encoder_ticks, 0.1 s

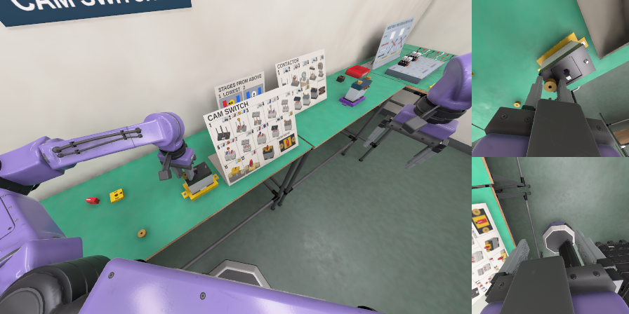R joints 149 60 45 97 76 118 -152, 480 -360 258, 0 0 -100, -64 -76 0, 94. L joints 106 69 80 128 -47 -110 92, 396 237 122, 0 0 -100, -3 -100 0, 32. Torso joints 727. Base. Camera 126 13 588, 63 10 -77, 16 -99 0
3738,2734,2560,3151,2917,3389,313,94,3257,2836,2956,3508,1514,794,3100,32,727,0,0,2048

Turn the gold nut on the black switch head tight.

3738,2733,2560,3150,2917,3390,312,94,3311,2831,2900,3506,1517,816,3518,32,726,0,0,2048
